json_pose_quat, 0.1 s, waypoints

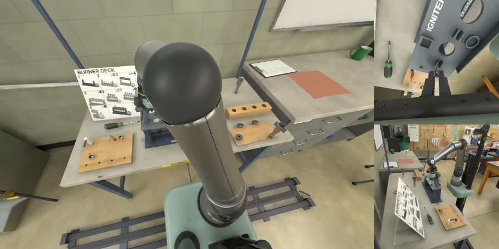R 416 254 179, -22 33 -92, -86 -51 3, 8. Base. Camera 5 135 636, 59 -12 -80, -20 -98 0
{"arm": {"position": [0.416, 0.254, 0.179], "rotation": [0.088, -0.850, 0.485, 0.182], "gripper": 0.008}, "base": [0.000, 0.000, 0.000]}

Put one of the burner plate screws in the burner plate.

{"arm": {"position": [0.416, 0.254, 0.177], "rotation": [0.089, -0.850, 0.487, 0.181], "gripper": 0.000}}
